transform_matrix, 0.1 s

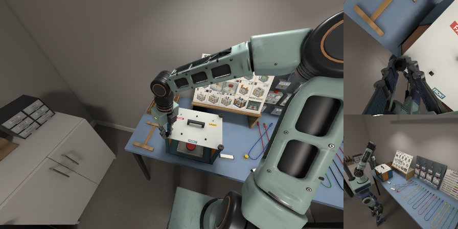R 309 268 213, -1 0 -100, 84 -54 0, 24. Base. Head 15 49. Camera -5 155 728, 64 18 -75, 27 -96 0
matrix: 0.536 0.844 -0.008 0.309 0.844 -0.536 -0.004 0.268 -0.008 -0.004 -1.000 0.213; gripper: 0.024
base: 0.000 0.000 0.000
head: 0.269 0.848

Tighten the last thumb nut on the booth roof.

matrix: 0.861 0.509 0.000 0.311 0.509 -0.861 0.000 0.269 0.000 0.000 -1.000 0.212; gripper: 0.013
